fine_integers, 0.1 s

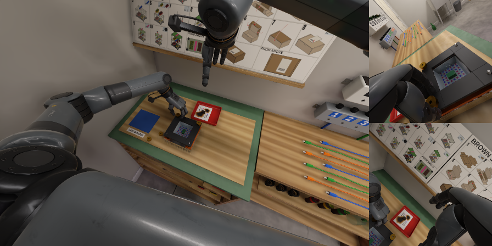R 503 50 454, 0 0 -100, 100 0 0, 96, tips 17 -13 122, 29 106 123, 6 107 125, -18 107 121. L 557 186 105, -2 1 -100, 6 100 1, 29, tips 17 -22 124, 25 -68 124, 6 -68 124, -14 -43 57. Base. Head 16 56. Camera 119 21 712, 54 15 -83, 28 -96 0
50268,5030,45371,-22201,-22221,11,9600,1684,-1271,12193,2906,10596,12350,560,10699,12461,-1797,10679,12108,55650,18606,10495,-869,-31242,-179,2948,1681,-2207,12403,2544,-6805,12445,560,-6805,12441,-1353,-4267,5716,0,0,0,2788,9768

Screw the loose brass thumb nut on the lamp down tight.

50282,4915,45353,-22210,-22219,1,9600,1682,-1267,12195,2905,10594,12350,560,10697,12462,-1797,10676,12109,55736,18395,10475,5888,-30716,-126,3589,1673,-1973,12403,2615,-7183,12485,560,-7197,12441,-1355,-4177,6150,-2,0,4,2798,9766
